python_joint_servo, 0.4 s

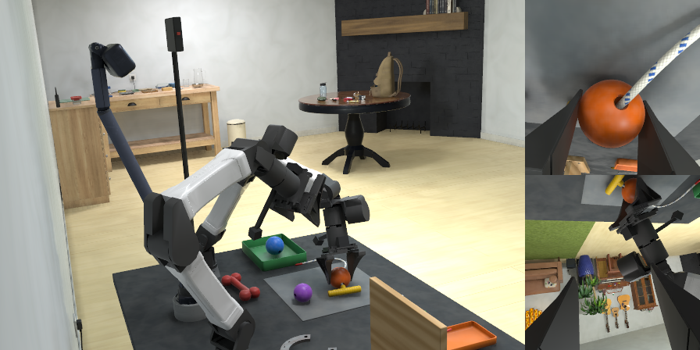R joints 35 -31 103 58 90 -1, 271 -155 270, 63 43 -65, -58 81 -2, 74. L joints 36 33 82 50 72 -49, 407 20 26, 1 -39 -92, 100 4 0, 59. Camera -27 -1391 704, 16 96 -24, 98 -18 -6
right.servo_j([0.604, -0.540, 1.793, 1.020, 1.569, -0.022])
right.gripper.move(0.074)
left.servo_j([0.632, 0.578, 1.438, 0.871, 1.259, -0.862])
left.gripper.move(0.059)

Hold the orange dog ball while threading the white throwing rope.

left.servo_j([0.657, 0.613, 1.373, 0.939, 1.316, -0.841])
left.gripper.move(0.049)
